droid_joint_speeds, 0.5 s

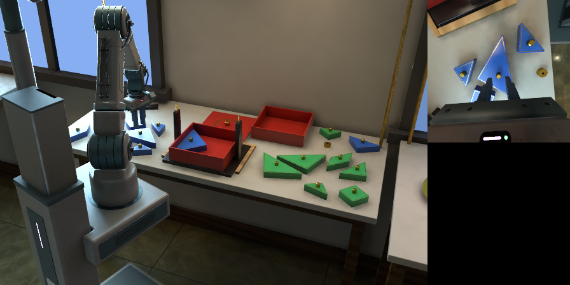R joints -40 28 -2 114 2 39 -57, 421 285 76, 0 0 -100, -100 -7 0, 28. Torso joints 419. Base. Camera -656 -989 939, 67 55 -50, 64 -77 0

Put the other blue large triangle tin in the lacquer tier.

[-0.01, 0.09, -0.01, 0.01, -0.02, -0.08, 0.02, 0.75, 0.000, 0.000, 0.000, 0.000]
